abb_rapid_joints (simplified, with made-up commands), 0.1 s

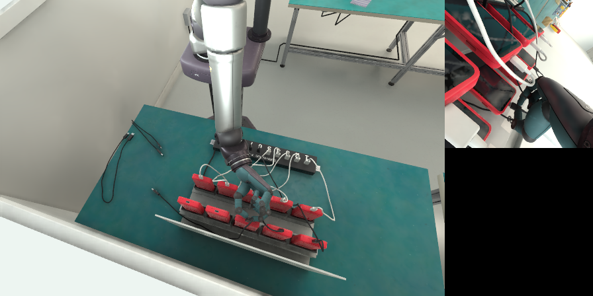R joints -29 49 -5 113 -13 -64 -89, 603 274 211, 100 1 -5, -2 98 -18, 3, tips 17 33 107, 18 56 109, 7 45 62, -10 44 56, -22 41 51. Torso joints 743. Base. Camera 678 256 754, -42 -18 -89, -28 96 -6
MoveAbsJ [-29.4,48.7,-4.5,112.7,-12.7,-63.9,-89.2], v10, fine, tool0;
g_MoveTo 2.5;
Set_thumb [16.6,33.3,107.0];
Set_index [18.4,56.2,109.0];
Set_middle [6.6,45.5,62.2];
Set_ring [-9.8,43.5,55.7];
Set_little [-21.8,41.5,50.9];
Set_torso [742.7];
Set_base [0.0,0.0,0.0];

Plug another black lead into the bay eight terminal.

MoveAbsJ [-27.3,49.4,-3.2,112.6,-14.2,-66.3,-85.2], v100, fine, tool0;
g_MoveTo 0.0;
Set_thumb [18.6,42.3,103.0];
Set_index [20.4,47.2,104.0];
Set_middle [6.7,45.5,62.1];
Set_ring [-9.9,43.7,55.3];
Set_little [-21.4,41.5,50.9];
Set_base [0.0,0.1,0.0];
